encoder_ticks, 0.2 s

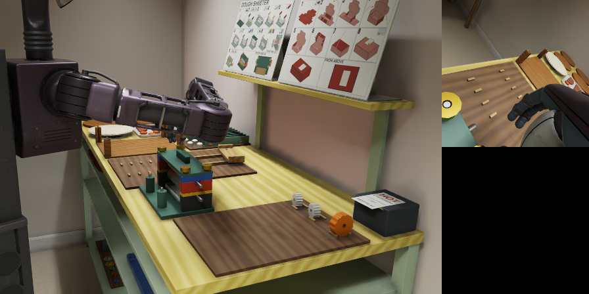R joints 74 35 -71 99 97 -69 -31, 471 -10 143, 0 0 -100, 0 100 0, 31, tips 12 20 104, 20 64 106, 5 63 106, -8 34 55, -18 32 50. Torso joints 691. Base. Camera -362 -1057 486, 68 69 -26, 72 -70 3
2892,2444,1238,3170,3151,1260,1691,31,12,20,104,20,64,106,5,63,106,-8,34,55,-18,32,50,691,0,0,2048

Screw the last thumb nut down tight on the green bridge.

2894,2480,1232,3179,3171,1264,1664,36,12,16,105,20,64,106,5,63,106,-8,34,54,-17,32,50,691,0,0,2048
